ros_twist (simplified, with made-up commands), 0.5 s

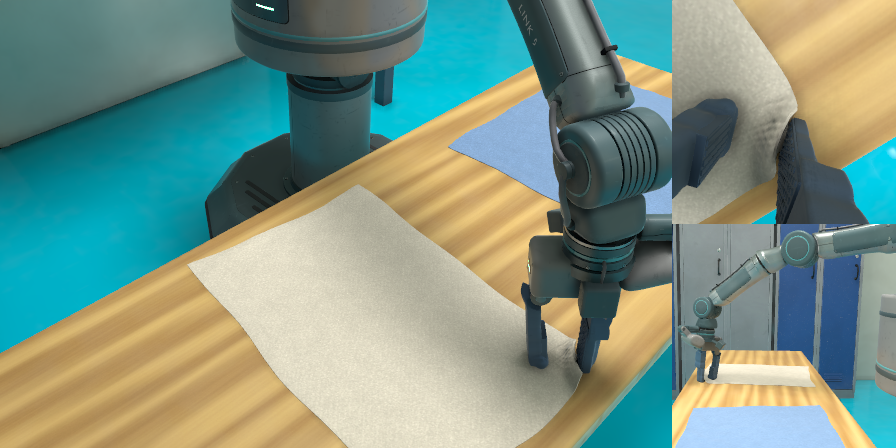R 291 697 13, -6 8 -100, -63 77 10, 32. Camera 819 874 585, -54 -56 -62, -72 69 0

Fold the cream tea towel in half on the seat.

twist: {linear: {x: 0.031, y: -0.040, z: -0.001}, angular: {x: 0.16, y: 0.13, z: 0.01}}
gripper: {position: 0.013}
